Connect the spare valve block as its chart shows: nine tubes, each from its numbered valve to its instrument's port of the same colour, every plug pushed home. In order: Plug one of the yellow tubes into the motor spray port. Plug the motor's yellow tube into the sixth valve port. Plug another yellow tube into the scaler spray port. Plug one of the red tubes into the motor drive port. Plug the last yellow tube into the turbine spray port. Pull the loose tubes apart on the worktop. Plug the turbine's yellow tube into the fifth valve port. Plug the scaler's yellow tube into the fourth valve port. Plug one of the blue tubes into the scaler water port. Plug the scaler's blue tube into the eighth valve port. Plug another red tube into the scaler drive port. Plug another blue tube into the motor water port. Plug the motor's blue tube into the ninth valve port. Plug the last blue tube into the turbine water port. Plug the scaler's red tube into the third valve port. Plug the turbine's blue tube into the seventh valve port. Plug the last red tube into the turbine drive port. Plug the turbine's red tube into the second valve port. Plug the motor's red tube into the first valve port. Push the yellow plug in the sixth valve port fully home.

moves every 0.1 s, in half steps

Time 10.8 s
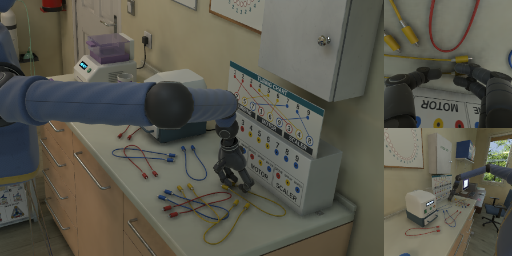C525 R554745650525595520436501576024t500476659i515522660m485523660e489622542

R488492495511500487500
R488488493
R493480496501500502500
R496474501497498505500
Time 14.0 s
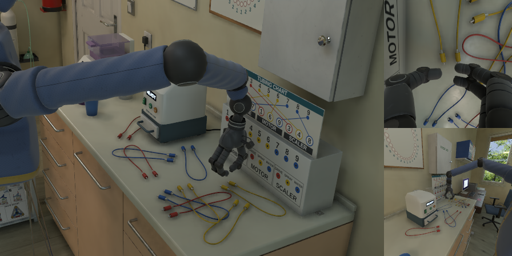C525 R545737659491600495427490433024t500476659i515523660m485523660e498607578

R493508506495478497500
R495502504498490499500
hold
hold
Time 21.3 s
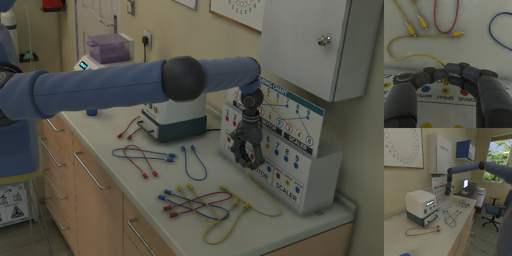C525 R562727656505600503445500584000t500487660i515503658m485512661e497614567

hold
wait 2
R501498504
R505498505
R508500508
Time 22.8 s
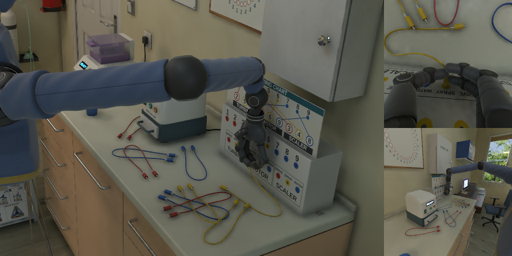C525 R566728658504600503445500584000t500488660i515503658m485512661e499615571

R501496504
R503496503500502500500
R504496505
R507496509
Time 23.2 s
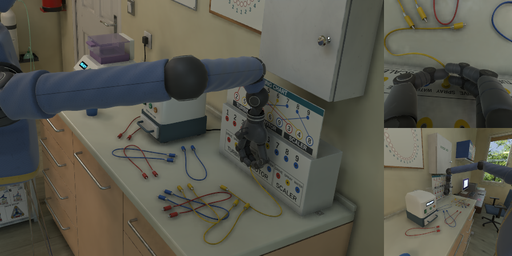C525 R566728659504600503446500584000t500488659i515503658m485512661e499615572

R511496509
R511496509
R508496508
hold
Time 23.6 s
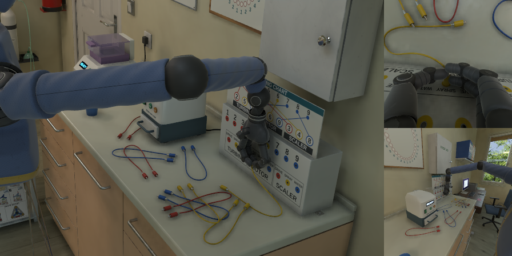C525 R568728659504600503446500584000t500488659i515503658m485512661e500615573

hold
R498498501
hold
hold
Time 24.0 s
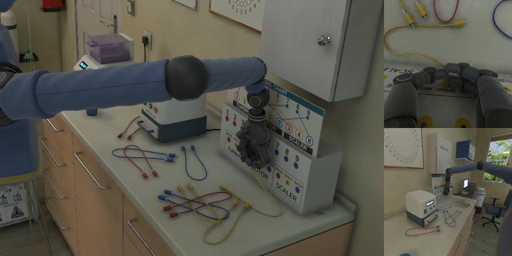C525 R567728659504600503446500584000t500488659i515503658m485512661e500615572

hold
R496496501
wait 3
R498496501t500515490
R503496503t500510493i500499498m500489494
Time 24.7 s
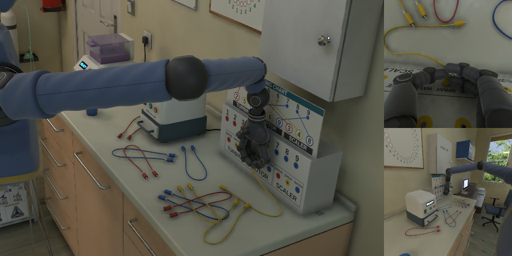C525 R567728659504600503446500584000t500488660i515503658m485512661e499615572

R506496507t500500497i500508500m500498497
R506496507t500495499i500513502m500504499
R506496507t500493500i500513502m500505499
Ri500508502
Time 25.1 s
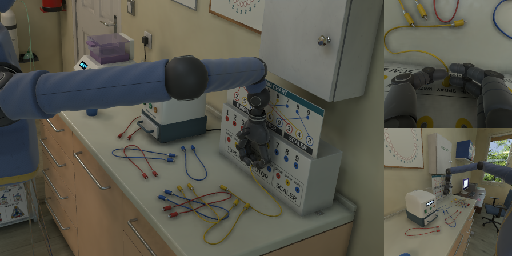C525 R568728659504600503446500584006t500486658i515514660m485515660e500616573

Rt500494501
Rt500494501
Rm500499500
R504494505m500499500
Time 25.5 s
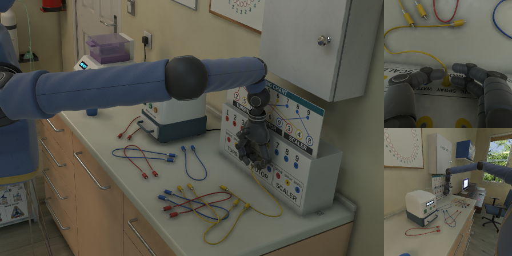C525 R568728659504600503446500584013t500482658i515517660m485517660e500616573

R501494504
R494496500t500502500
R491492496
R491488498
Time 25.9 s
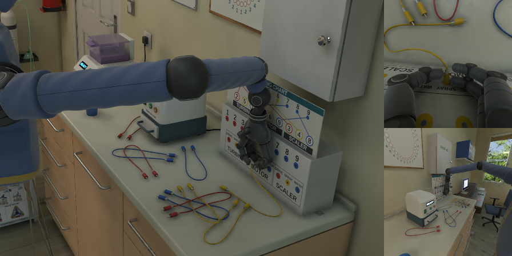C525 R568728660504600503446500584014t500480659i515517660m485516660e500615573

R491484498
R488478495500498500500t500501500
R483472492500494500500t500495500i500505500m500506500
R475468490500484500500
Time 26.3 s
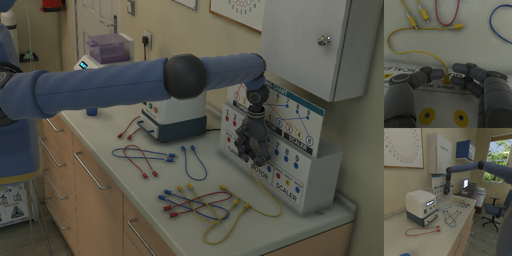C525 R566724658505600503444500583014t500481659i515518660m485517660e498613570

R466472491498470501500i500505500
R460478490499450502500e490480486
R459486493499434502500e488478487
R459492495498424501500e491482490
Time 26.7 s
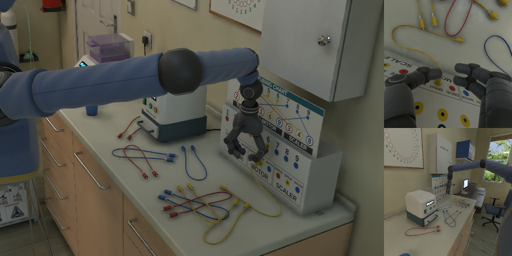C525 R558719656503600504419500558024t500476658i515523660m485522660e495608565

R457498495498414501500e492484492
R458500497498412501500e493484496
R457502495496412501500e493484498
R457502495496412501500e494482500
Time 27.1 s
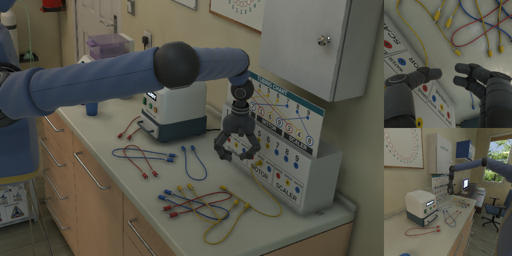C525 R550720655501600502400501496024t500476658i515523660m485522660e493603564

R458504497498412501500e493484498
R458508499498416501500e493486498
R460512498498422501500e496490499
R468516498499436498500e498496499
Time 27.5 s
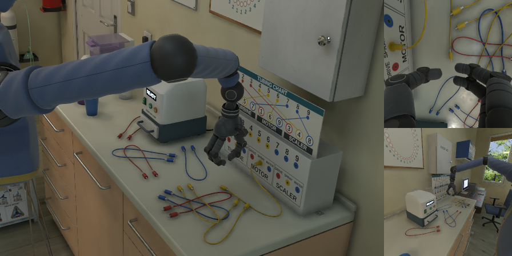C525 R541722654500600500422500437024t500476658i515523660m485522660e491599563

R477522498499452498500e501508498
R485532498500472500500e511534493
R492536500500486500500e518554489
R496538501
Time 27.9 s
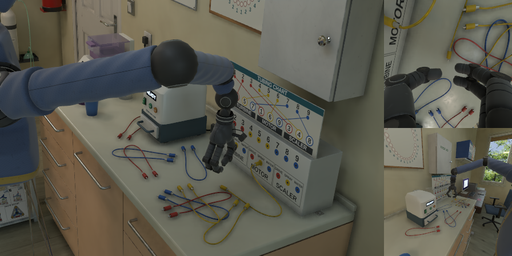C525 R538729653500600500441500420024t500476658i515523660m485522660e492604562

R496538501
R497532503500500500500
R496524501
R496516501
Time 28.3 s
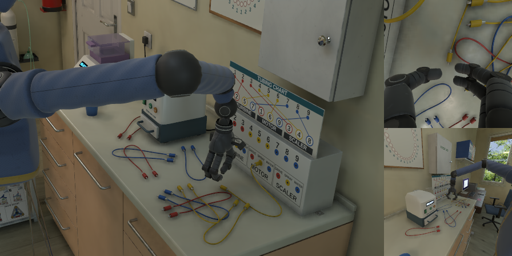C525 R538737653500600500441500419024t500476658i515523660m485522660e495609562

R498510501
hold
hold
hold
hold
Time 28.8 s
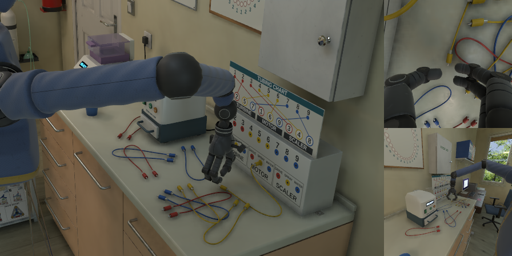C525 R538739653500600500441500419024t500476658i515523660m485522660e495610562

hold
R503500497500502500500t500501500i500499500
R509502489500504500500t500504499i500497499m500498499
R519508480500508500500t500503500i500497500m500497500
R528512474500510500500t500503499i500498499m500497499
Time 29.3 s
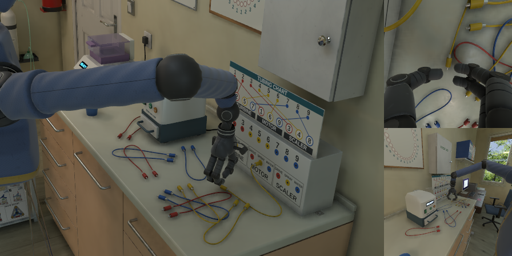C525 R541740651500600500438500421019t500479658i515521660m485521660e495612561

R527516476500508500500t500505498i500495498m500495498
R520518482499508498500t500499500i500499500m500499500
R508520492t500502499i500497499m500498499
R501518498t500498501i500501501m500502501e505524496
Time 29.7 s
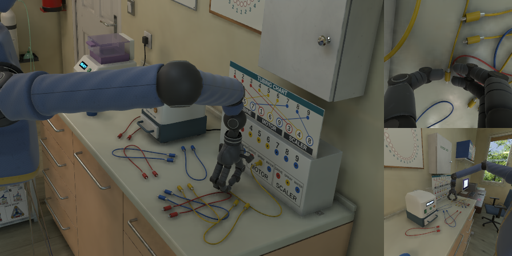C525 R546745647500600500434500425015t500481657i515518659m485518659e495615560

R498514501t500499501m500501501e507532494
R498512501500500500500e507532494
R498506501t500499501e505524496
Re502510499
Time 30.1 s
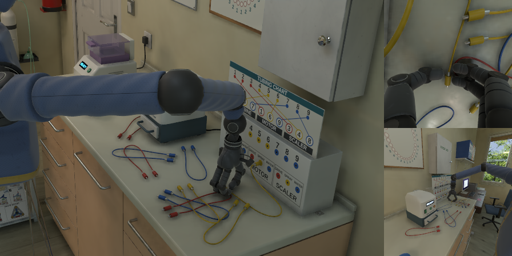C525 R546748646500600500434500425016t500480658i515518660m485519660e496620558

hold
Ri500501501
hold
Rt500505500i500495500m500495500
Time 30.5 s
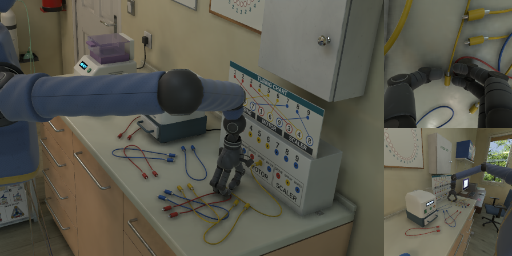C525 R546748646500600500434500425017t500480658i515519660m485519660e496620558

hold
Rt500505500m500495500
Rt500504500i500495500m500495500
Rt500503500i500495500m500495500
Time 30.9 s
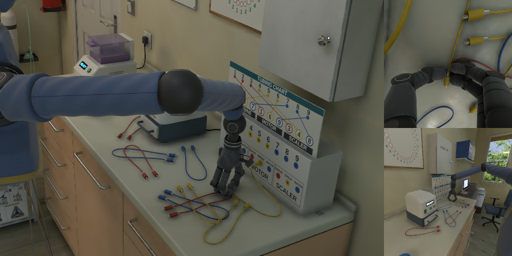C525 R546748646500600500434500425007t500485659i515514660m485514660e496620558

Rt500498500m500501500
Ri500495500
Ri500495500
Ri500495500
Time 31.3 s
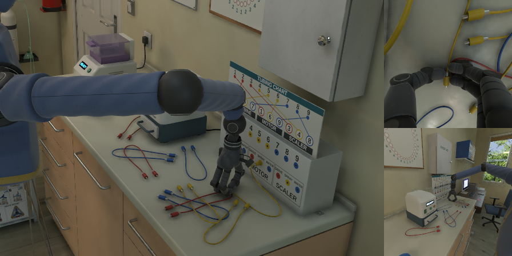C525 R546748646500600500434500425006t500483659i515509660m485514660e496620558

Ri500495500
Rt500502500i500500499m500499500
Rt500507497i500497498m500495498
Rt500512494i500493495m500491496
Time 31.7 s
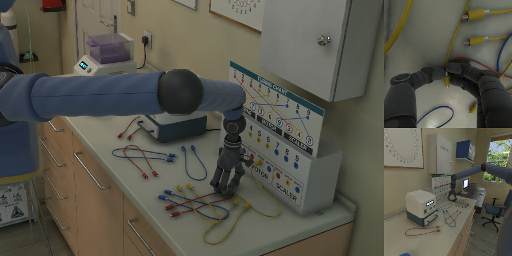C525 R546748646500600500434500425003t500485658i515506660m485514660e496620558

Rt500509495i500494496m500493496
Rt500507496i500494497m500494497
Rt500508496i500494497m500493497
hold
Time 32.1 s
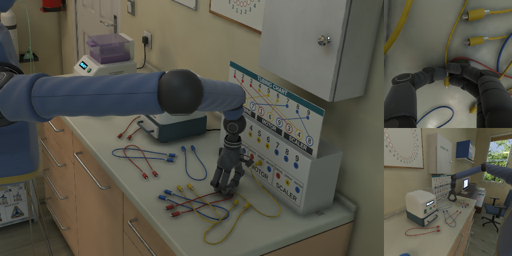C525 R546748646500600500434500425000t500487658i515505659m485513659e496620558

Rt500509495i500493496m500492496
R498496501m500491496
R500494500t500510494i500492496
R501486498
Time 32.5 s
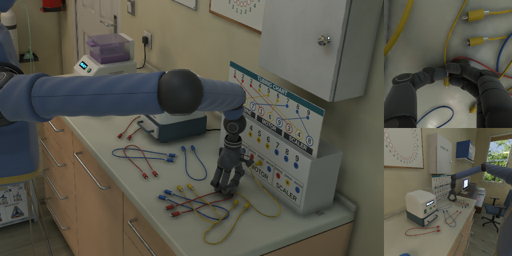C525 R546748646500600500434500425000t500487658i515504659m485512660e496620558

R501476498t500511493i500492495m500490495
R503468497t500512493i500491495
R501466498m500489495
R502468499t500513492
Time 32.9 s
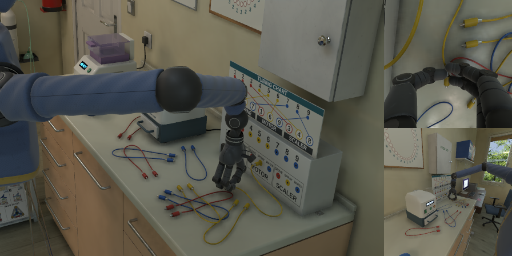C525 R547742645500600500434500425000t500487659i515503659m485513660e495617557

R500476500i500490494m500488494
R498486501t500514491m500487494
Ri500490494
Ri500490494
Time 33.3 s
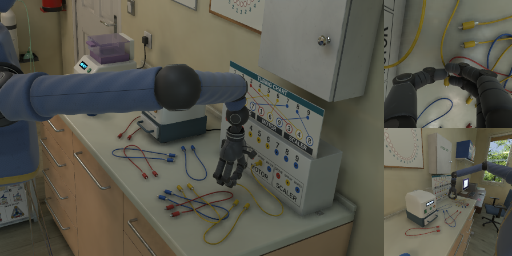C525 R547739645500600500434500425000t500487659i515503659m485512660e495616557

Rt500515491m500487493
Ri500490494
Rt500515490
hold
Rt500514491
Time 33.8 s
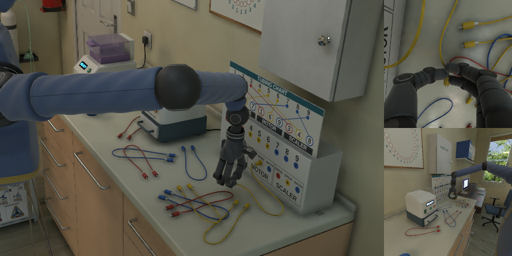C525 R547739645500600500434500425000t500488659i515502660m485512661e495616557

Rt500510493i500493496m500490495
Rt500507495i500495497m500492496
R496494501
R496490501i500495497
